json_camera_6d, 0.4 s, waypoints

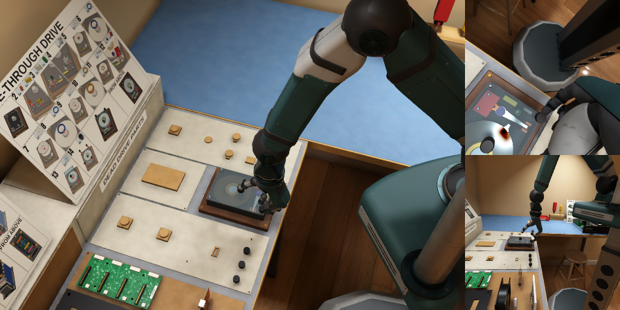R 55 104 1265, -53 28 80, 71 66 24, 49, tips 15 3 124, 15 91 125, 6 44 74. Base. Camera 1145, 0 -62 -79
{"arm": {"position": [0.055, 0.104, 1.265], "rotation": [0.461, -0.698, 0.548, 0.712, 0.660, 0.242], "gripper": 0.049, "thumb": [0.015, 0.003, 0.124], "index": [0.015, 0.091, 0.125], "middle": [0.006, 0.044, 0.074]}, "base": [0.000, 0.000, 0.000]}

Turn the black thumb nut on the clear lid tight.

{"arm": {"position": [0.065, 0.094, 1.273], "rotation": [0.962, -0.214, 0.172, 0.218, 0.976, -0.005], "gripper": 0.048, "thumb": [0.015, 0.003, 0.124], "index": [0.015, 0.089, 0.125], "middle": [0.006, 0.044, 0.074]}, "base": [0.000, 0.000, 0.000]}
